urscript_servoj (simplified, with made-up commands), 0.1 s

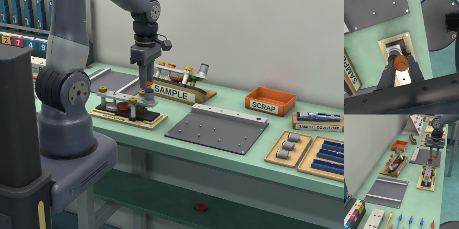R joints 14 14 111 -1 55 76, 366 -78 134, 0 -1 -100, -100 0 0, 28. Torso joints 561. Base. Camera -1055 -851 782, 82 39 -42, 44 -90 1
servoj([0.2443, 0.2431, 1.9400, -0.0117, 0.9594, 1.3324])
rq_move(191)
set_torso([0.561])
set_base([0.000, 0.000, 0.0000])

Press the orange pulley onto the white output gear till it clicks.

servoj([0.0933, 0.2471, 1.9436, -0.0026, 0.9522, 1.4780])
rq_move(255)
set_base([0.000, 0.000, 0.0003])
